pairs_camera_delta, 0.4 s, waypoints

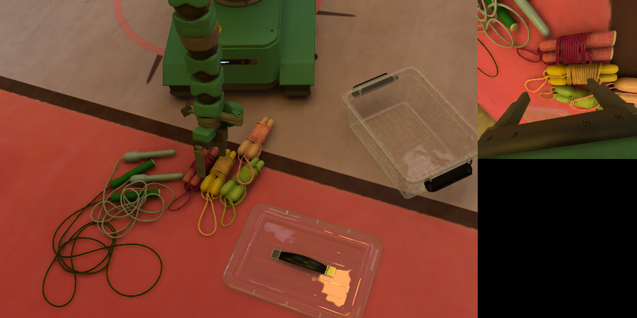R -73 9 1582, 2 85 52, 44 -48 76, 110. Camera 1364, -10 -58 -81

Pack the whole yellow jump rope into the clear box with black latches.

position x=+0 y=+16 z=+5 rotation rx=-1.0 ry=+0.4 rz=+0.4
